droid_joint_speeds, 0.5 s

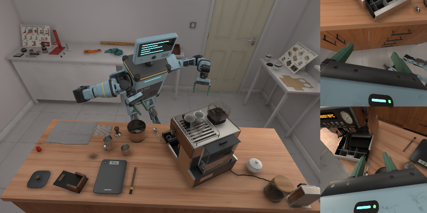R joints 149 76 -98 138 -108 68 57, 463 -273 278, 80 17 -58, 21 -98 0, 50. L joints 68 88 -31 128 -76 63 -16, 428 313 173, 43 -49 -76, -80 -60 -7, 110. Torso joints 445. Base. Camera 1214 -688 1075, -61 44 -66, 57 82 3

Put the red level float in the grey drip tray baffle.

[0.00, -0.01, 0.00, 0.00, 0.00, 0.00, 0.01, 0.54, 0.00, 0.00, 0.00, -0.01, 0.01, -0.01, -0.01, 0.00, 0.000, -0.167, -0.163, 0.165]
